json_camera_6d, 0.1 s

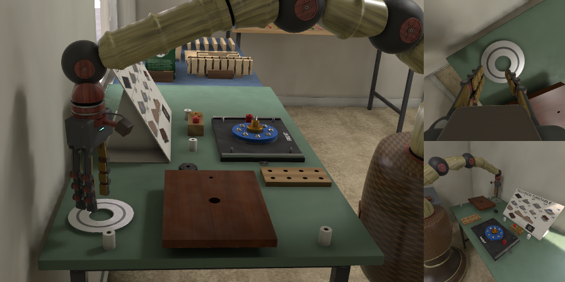R -241 109 1014, -3 91 42, 35 -38 85, 54. Base. Camera 577, 4 -92 -38
{"arm": {"position": [-0.241, 0.109, 1.014], "rotation": [-0.935, -0.172, 0.311, 0.354, -0.382, 0.854], "gripper": 0.054}, "base": [0.000, 0.000, 0.000]}

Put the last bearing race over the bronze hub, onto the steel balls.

{"arm": {"position": [-0.254, 0.129, 1.007], "rotation": [-0.940, -0.167, 0.297, 0.339, -0.377, 0.862], "gripper": 0.054}, "base": [0.000, 0.000, 0.000]}
